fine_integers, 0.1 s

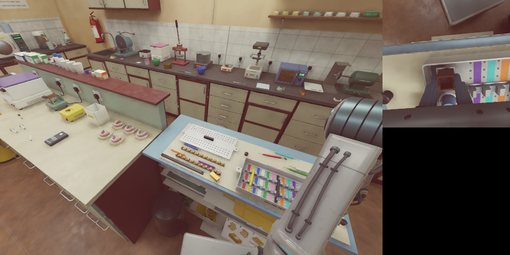R 347 -299 37, 0 0 -100, 31 95 0, 25. Base. Camera 7 165 725, 75 14 -64, 18 -98 0
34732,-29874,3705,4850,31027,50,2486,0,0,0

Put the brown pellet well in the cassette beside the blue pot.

34735,-29876,3296,4861,31018,46,4,4,0,-4
